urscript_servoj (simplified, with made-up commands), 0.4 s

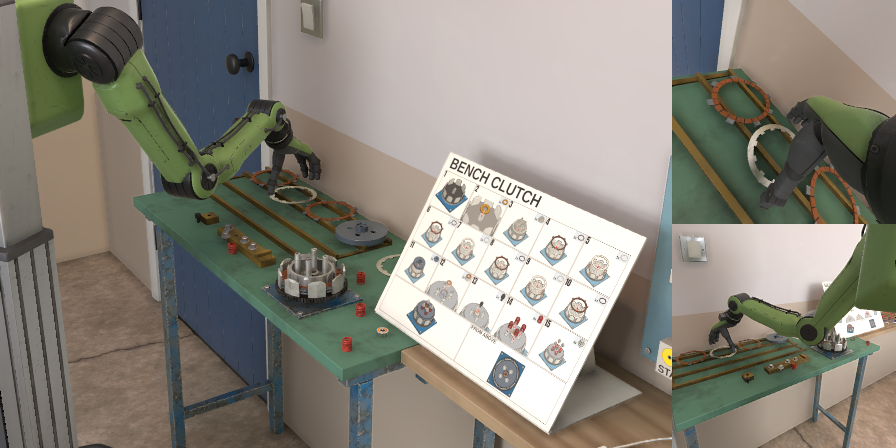R joints 28 4 77 -68 9, 642 -200 40, 0 3 -100, 99 -16 0, 96, tips 15 -22 118, 22 115 119, 4 115 120, -12 116 116. Torso joints 714. Base. Camera -1193 -1231 844, 82 41 -40, 45 -89 1
servoj([0.4847, 0.0769, 1.3442, -1.1881, 0.1589])
rq_move(0)
set_thumb([0.015, -0.022, 0.118])
set_index([0.022, 0.115, 0.119])
set_middle([0.004, 0.115, 0.120])
set_ring([-0.012, 0.116, 0.116])
set_torso([0.714])
set_base([0.000, 0.000, 0.0000])

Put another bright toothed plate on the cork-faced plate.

servoj([0.4794, 0.0734, 1.2677, -1.1072, 0.1587])
set_thumb([0.015, -0.022, 0.117])
set_index([0.021, 0.115, 0.119])
set_middle([0.004, 0.115, 0.121])
set_ring([-0.013, 0.116, 0.117])
set_base([0.000, 0.000, 0.0004])
